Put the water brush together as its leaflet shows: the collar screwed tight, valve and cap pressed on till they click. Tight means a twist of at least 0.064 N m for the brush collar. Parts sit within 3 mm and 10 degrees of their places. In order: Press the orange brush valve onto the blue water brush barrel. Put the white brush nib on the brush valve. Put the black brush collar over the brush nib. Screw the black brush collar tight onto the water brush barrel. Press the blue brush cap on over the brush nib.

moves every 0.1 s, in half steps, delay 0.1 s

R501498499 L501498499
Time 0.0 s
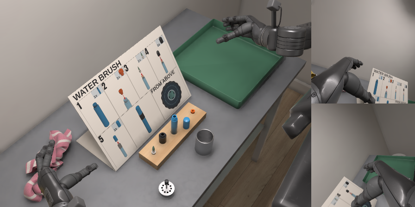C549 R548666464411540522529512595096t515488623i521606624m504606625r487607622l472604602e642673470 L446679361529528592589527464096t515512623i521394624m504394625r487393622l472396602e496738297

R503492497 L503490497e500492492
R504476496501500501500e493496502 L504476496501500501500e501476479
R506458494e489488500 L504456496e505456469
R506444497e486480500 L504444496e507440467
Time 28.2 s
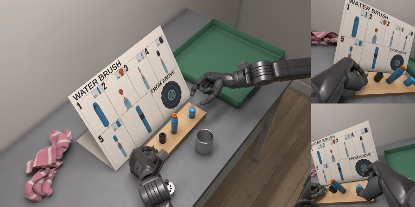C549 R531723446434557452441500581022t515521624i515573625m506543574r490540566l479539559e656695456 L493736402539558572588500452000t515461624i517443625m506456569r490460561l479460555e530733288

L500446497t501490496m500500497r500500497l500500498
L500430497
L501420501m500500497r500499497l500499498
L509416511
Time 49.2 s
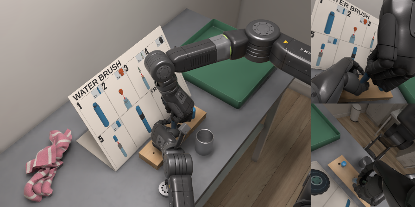C549 R511717424475595518586531460023t515527625i523565626m506565625r490540566l479539560e572661445 L510731423542550576588500452012t515473624i515436626m506457574r490460566l478460559e520728299

R501498499500508500500t500501500i500499500m500499500 Lt500496500i500502499
R501498499500524500500t501509497i500496498m500497498r500500499l500500499 Lt500499500i500501499
R500500497499548501500t501517495i499493497m500494497r500500497l500500497 Lt500494498i501510497m500500499r500500499
R499500496499580501500t502521493i498490497m499491496l501500497e511504511 Lt501487496i503518495m500500497r500500497l501500498
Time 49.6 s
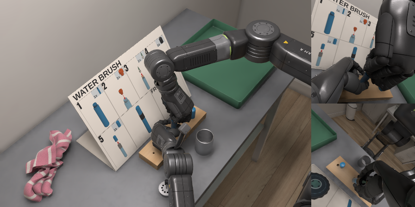C549 R511717424477595521581530451020t515529624i524564625m506565625r490540566l479539559e572661445 L510731423542550576588500452010t515471624i515437625m506457574r490460566l478460559e520728299

R497498497501604501500t502519494r500500497 Lt502481494i504522492
R494498497501616501500m500490496r500500497l501501497 Lm500500497r500500497l501500497
R494498500501622501500i499490497e530506526 Lm500500497r500500497
R494498500500620500500r500500497l500500498 Lm500500497l500500498
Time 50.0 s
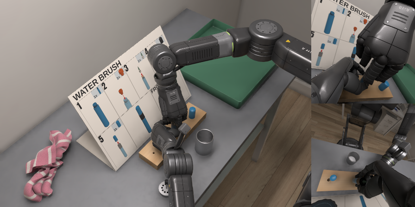C549 R511717424499595531522531407019t515530624i524563625m506565625r490540561l479540555e576663449 L510731423542550576588500452008t515470624i517439626m506456570r490460562l479460556e520728299

R494498503500622500500r500500497l500500498e537494531 Lm500500497r500500497l500500498
R496500504501620501500
R496498504501620501500t503519494r500501497l500501498 Lm500500497r500499497l500499498
R497498506501620501500e539482526
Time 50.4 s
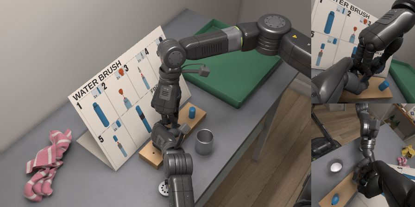C549 R510717424520595524455531416019t515530624i524563625m507565625r490540559l479540553e582662453 L510731423542550576588499452008t515470624i517439626m506456567r490460559l479460554e520728299

R499498507501620501500 Lt503482494m500500497r500499498l500499498
R500498506501620501500m499490496r499501499l500501499
R501498504501620499500
R503498506501620499500e511474505 Lm500499499r500499499l500499499
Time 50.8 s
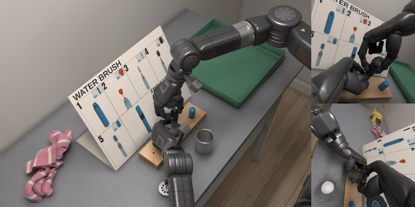C549 R510717424531595503408530475019t515529624i524563625m506564625r490541557l478541552e589658458 L510731423542550576588500452007t516470624i517439626m506456564r490459557l478459552e520727299

R503498506500622500500r500502499
R504498504500622500500e490476493
R506498503500622500500 Lr499499499
R507498501501620499500
